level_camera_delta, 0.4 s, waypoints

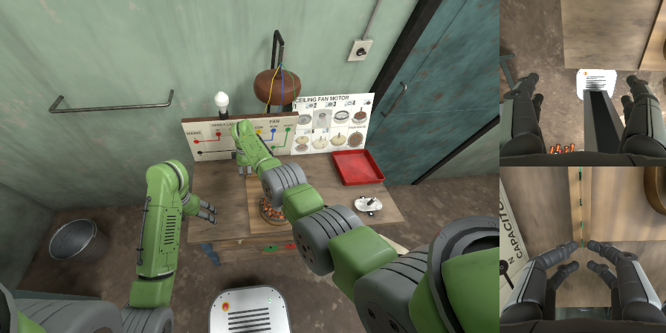R -25 754 536, 0 100 0, 10 0 -99, 13, tips 18 -14 147, 18 14 147, -18 14 147, -18 -14 147. L -195 640 254, 0 100 0, 99 0 11, 126, tips 18 74 147, 18 -74 147, -18 -74 147, -18 74 147. Base. Camera 828, 0 80 60, 100 0 0

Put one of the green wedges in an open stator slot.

R501499499500499501499t500499500i500500500m500500500r500500500 L500499500500500500500 B500500500
